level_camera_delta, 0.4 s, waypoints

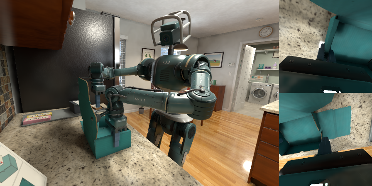R -231 216 694, 0 100 0, -56 0 83, 0. L -91 309 477, 0 100 -1, -56 1 83, 8. Base. Camera 1266, 1 19 98, 100 -3 0

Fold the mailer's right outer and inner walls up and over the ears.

R474520534500500500501 L502511498499499498492
